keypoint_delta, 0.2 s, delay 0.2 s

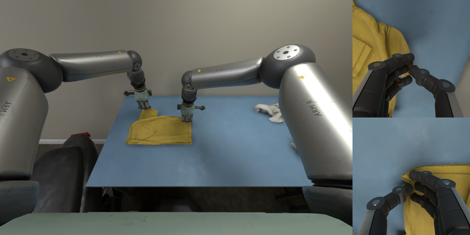R 63 565 487, 0 99 15, 0 15 -99, 0, tips 0 -6 142, 23 6 144, 0 12 147, -23 5 144. L -191 513 545, -1 99 15, 0 -15 99, 0, tips 0 5 142, 23 -4 144, 0 -12 147, -23 -4 144. Base. Head 0 49. Camera 601, 0 75 66, 100 0 0

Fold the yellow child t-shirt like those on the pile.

R500495477500494522500496531t500507497i500498500m500491497r500498500 L499474448500493525500498526t500494497i500500500m500509497r500500500 B500500500 E501500
